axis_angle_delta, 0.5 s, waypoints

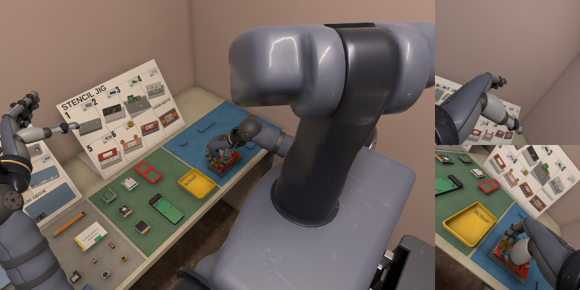R 446 -312 49, 0 1 -100, 99 14 0, 18, tips 15 31 124, 24 64 125, 6 63 126, -10 41 58, -21 41 52. L 586 74 441, 18 -98 -9, -95 -15 -29, 96, tips 15 12 123, 21 -106 124, 4 -106 125, -13 -107 122, -28 -104 102. Base. Camera -1 225 824, 46 -55 -70, -77 -64 0

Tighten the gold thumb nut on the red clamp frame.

right position: 0.1 0.1 0.1; rotation: -0.01 0.00 -1.00 58.8; gripper: 0.3; thumb: 0.1 0.8 -0.2; index: -0.1 -0.2 -0.1; middle: 0.0 -0.6 -0.2; ring: -0.1 0.2 -0.2; little: 0.0 0.0 0.0
left position: 0.0 0.0 0.0
base: 0.0 0.0 0.0
